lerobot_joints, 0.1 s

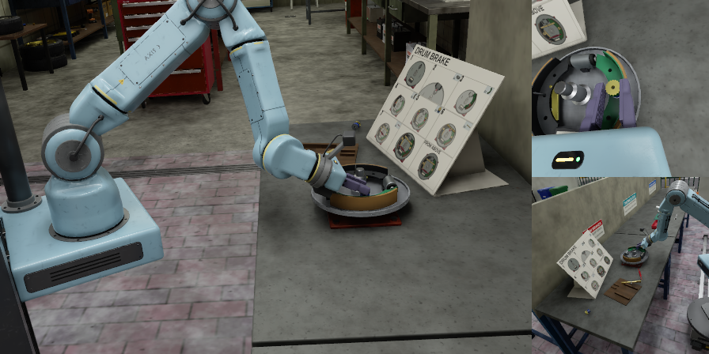R joints 9 47 -30 124 143 63 10, 568 -283 89, 81 -33 -48, -38 -93 1, 20. Torso joints 501. Base. Camera -54 -1118 580, 40 82 -40, 89 -46 -7
{"j1.pos": 8.8, "j2.pos": 46.7, "j3.pos": -29.7, "j4.pos": 124.2, "j5.pos": 142.5, "j6.pos": 62.6, "j7.pos": 10.4, "grip.pos": 28, "t1.pos": 501.1, "forward.pos": 0.0, "left.pos": 0.0, "turn_left.pos": 0.0}

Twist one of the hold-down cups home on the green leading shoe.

{"j1.pos": 3.0, "j2.pos": 47.1, "j3.pos": -31.8, "j4.pos": 124.7, "j5.pos": 157.1, "j6.pos": 55.9, "j7.pos": 12.5, "grip.pos": 0, "t1.pos": 500.9, "forward.pos": 0.0, "left.pos": 0.0, "turn_left.pos": 0.0}
